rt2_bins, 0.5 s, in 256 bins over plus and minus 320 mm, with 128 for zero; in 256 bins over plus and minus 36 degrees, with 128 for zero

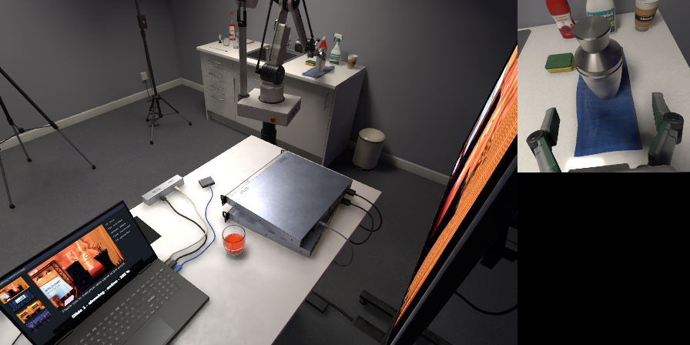R 725 -127 125, 75 -13 -65, -17 -99 0, 126. Base. Camera -1853 -742 927, 72 32 -62, 41 -91 1

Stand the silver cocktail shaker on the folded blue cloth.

0 116 130 134 131 143 128 0 128 128 128
